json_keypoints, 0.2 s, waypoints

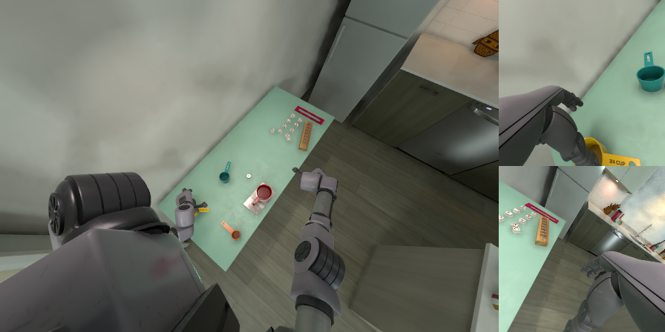R 617 89 207, 0 0 -100, 100 0 0, 96, tips 15 -12 123, 26 105 124, 5 106 125, -16 106 122, -40 102 103. L 63 379 138, 0 1 -100, -10 -100 -1, 96, tips 15 13 123, 26 -106 124, 5 -107 125, -11 -40 66, -27 -37 59. Base. Camera 195 48 1030, 24 33 -92, 81 -59 0
{"right": {"points": [616.7, 89.0, 327.4, 558.7, 89.1, 207.4, 674.7, 89.1, 207.4], "thumb": [15.0, -12.1, 123.1], "index": [25.9, 105.4, 124.4], "middle": [5.0, 106.3, 125.3], "ring": [-16.1, 106.2, 121.7], "little": [-39.7, 102.0, 103.2]}, "left": {"points": [62.1, 377.7, 257.6, 56.9, 320.9, 137.2, 68.3, 436.3, 138.1], "thumb": [15.1, 12.6, 122.7], "index": [26.0, -105.8, 124.0], "middle": [5.0, -106.6, 125.1], "ring": [-11.3, -40.2, 65.6], "little": [-27.0, -37.5, 59.4]}, "base": [0.0, 0.0, 0.000]}

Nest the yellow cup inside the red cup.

{"right": {"points": [616.5, 89.0, 327.5, 558.6, 89.0, 207.4, 674.6, 89.0, 207.5], "ring": [-16.1, 106.2, 121.8]}, "left": {"points": [16.0, 373.9, 209.7, 16.4, 315.9, 89.7, 15.0, 431.8, 89.6], "thumb": [15.2, 12.5, 122.8], "index": [25.7, -105.8, 124.0], "ring": [-11.5, -40.3, 65.3], "little": [-27.2, -37.5, 59.2]}, "base": [-0.2, 0.0, 0.000]}
